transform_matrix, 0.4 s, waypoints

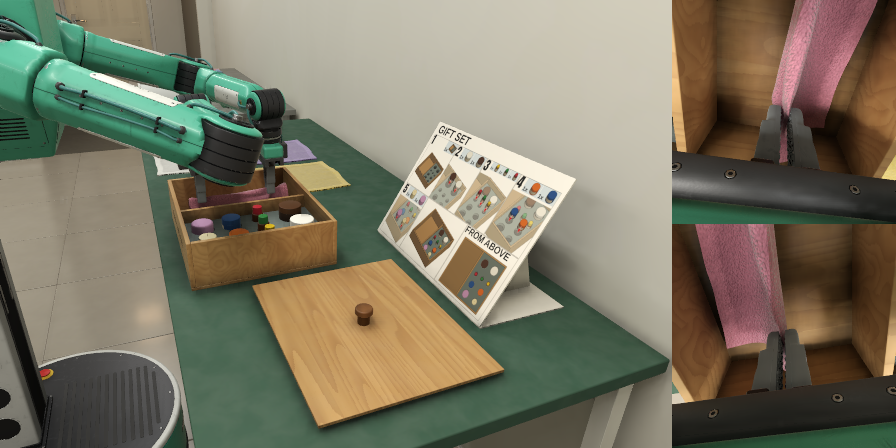R 403 -54 86, 0 0 -100, 0 -100 0, 4. L 573 -54 88, 0 0 -100, 0 100 0, 7. Base. Camera 280 -1220 544, 34 84 -42, 93 -37 1
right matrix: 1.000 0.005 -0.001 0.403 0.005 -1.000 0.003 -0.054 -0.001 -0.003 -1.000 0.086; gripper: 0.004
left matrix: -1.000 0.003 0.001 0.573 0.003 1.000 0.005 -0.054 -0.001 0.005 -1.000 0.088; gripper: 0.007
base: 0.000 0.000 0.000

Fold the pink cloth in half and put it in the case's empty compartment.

right matrix: 1.000 0.006 -0.003 0.403 0.006 -1.000 0.002 -0.059 -0.003 -0.002 -1.000 0.082; gripper: 0.000
left matrix: -1.000 -0.005 -0.001 0.573 -0.005 1.000 0.005 -0.059 0.000 0.005 -1.000 0.084
